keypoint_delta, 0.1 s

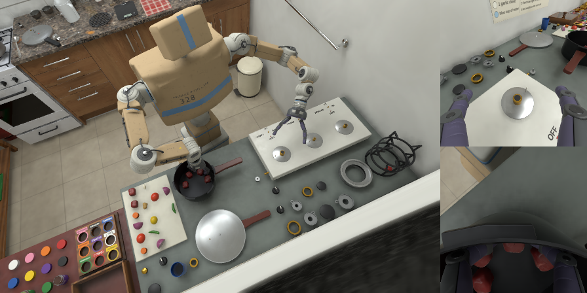R -207 1144 452, 0 100 0, 97 0 -26, 41, tips 0 -29 146, 0 29 146. L 261 986 557, -32 53 -79, -93 0 37, 126, tips 0 75 146, 0 -74 147. Base. Camera 1970, -7 88 46, 100 8 0

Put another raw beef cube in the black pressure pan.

R500479499496500503505500499i500500500 L500500500500500500500500500i500500500 B500500500
